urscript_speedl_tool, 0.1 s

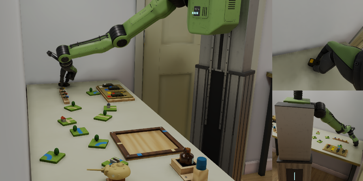R -376 437 1694, -31 94 15, 41 -1 91, 11, tips 15 29 124, 16 66 126, 7 44 66, -10 41 59. Base. Camera 463, 1 27 96, 100 -3 0

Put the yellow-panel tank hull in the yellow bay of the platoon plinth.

speedl(in_tool([0.016, -0.007, -0.063, -0.09, 0.09, -0.13]), a=5)
rq_move(255)
set_thumb([0.000, 0.000, 0.000])
set_index([0.000, 0.000, 0.000])
set_middle([0.000, 0.000, -0.012])
set_ring([0.000, 0.009, -0.016])
set_base([0.000, 0.000, 0.00])
